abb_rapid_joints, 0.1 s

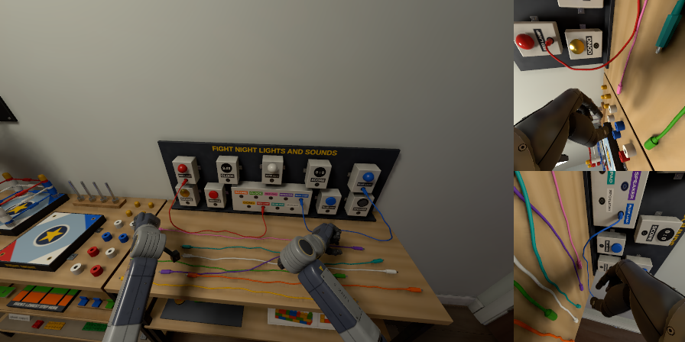R joints 19 28 -57 94 -41 -97 10, 521 -229 84, 4 -81 -59, 100 -1 8, 8, tips 15 31 125, 15 63 126, 7 44 74, -10 40 66, -21 39 59. L joints 52 20 -42 98 -26 -60 -22, 521 467 83, 6 80 -59, -100 2 -8, 8, tips 15 -30 124, 15 -63 125, 7 -43 74, -10 -40 66, -21 -39 59. Torso joints 544. Base. Camera 122 8 627, 84 7 -54, 8 -100 0
T_ROB_R: MoveAbsJ [18.8,28.4,-57.1,94.5,-40.9,-97.1,9.8], vmax, fine, tool0;
T_ROB_R: g_MoveTo 7.5;
T_ROB_R: Set_thumb [14.8,30.9,124.6];
T_ROB_R: Set_index [15.3,63.3,125.7];
T_ROB_R: Set_middle [6.5,43.6,74.4];
T_ROB_R: Set_ring [-10.1,40.4,66.1];
T_ROB_R: Set_little [-21.1,39.2,59.2];
T_ROB_L: MoveAbsJ [51.7,19.8,-41.7,98.1,-25.7,-60.2,-21.5], vmax, fine, tool0;
T_ROB_L: g_MoveTo 8.2;
T_ROB_L: Set_thumb [15.0,-30.2,124.2];
T_ROB_L: Set_index [15.2,-63.3,125.3];
T_ROB_L: Set_middle [6.6,-43.5,74.0];
T_ROB_L: Set_ring [-10.3,-40.0,65.5];
T_ROB_L: Set_little [-21.2,-38.8,59.4];
Set_torso [544.1];
Set_base [0.0,0.0,0.0];

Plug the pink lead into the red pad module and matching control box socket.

T_ROB_R: MoveAbsJ [17.9,30.1,-56.0,91.6,-39.6,-95.8,10.7], vmax, fine, tool0;
T_ROB_R: g_MoveTo 7.8;
T_ROB_R: Set_thumb [14.7,31.0,124.5];
T_ROB_R: Set_index [15.2,63.6,125.8];
T_ROB_R: Set_middle [6.5,43.5,74.4];
T_ROB_R: Set_ring [-10.1,40.1,65.2];
T_ROB_R: Set_little [-21.5,39.2,58.5];
T_ROB_L: MoveAbsJ [49.7,22.0,-41.5,95.2,-26.1,-60.3,-19.3], vmax, fine, tool0;
T_ROB_L: g_MoveTo 8.5;
T_ROB_L: Set_thumb [15.3,-29.8,124.0];
T_ROB_L: Set_index [15.1,-62.6,125.6];
T_ROB_L: Set_middle [6.6,-43.5,74.1];
T_ROB_L: Set_ring [-10.4,-39.9,65.6];
T_ROB_L: Set_little [-20.9,-38.8,59.5];
Set_base [0.0,-0.1,0.0];
